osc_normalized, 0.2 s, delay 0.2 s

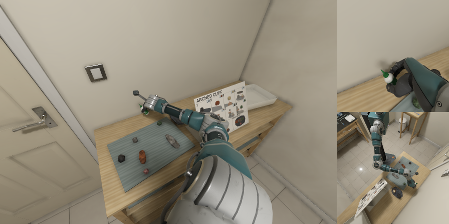R 593 -544 113, 52 14 -84, 29 -96 2, 25, tips 15 26 124, 24 65 125, 6 66 125, -10 43 56, -22 41 51. Base. Head -57 41. Camera 98 -77 671, 41 -63 -66, -84 -54 0

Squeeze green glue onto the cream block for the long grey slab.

[-0.098, -0.203, 0.004, -0.069, 0.332, 0.091, 0.80, 0.000, 0.000, 0.000, 0.000, 0.000, 0.000, 0.000, 0.000, 0.000, 0.000, 0.000, 0.000, 0.000, 0.000, 0.000, 0.000, 0.000, 0.000, 0.000, 0.000]
